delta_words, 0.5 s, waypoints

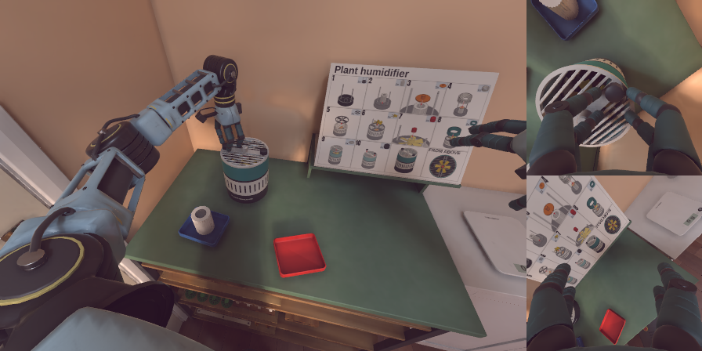R 393 230 263, 24 77 59, 52 41 -75, 112, tips 19 -66 131, 19 66 131, -19 66 131, -19 -66 131. L -109 398 573, 0 100 0, -55 0 83, 32, tips 19 24 131, 19 -24 131, -19 -23 131, -19 23 131. Base. Head 32 44. Camera 1415, 0 69 72, 100 0 0

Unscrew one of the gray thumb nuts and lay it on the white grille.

R right 0 tipaway 0t500500500i500500500m500500500r500500500 L left 1 near 22 cw 75t500501500i500500500m500500500 B500500500 E499500
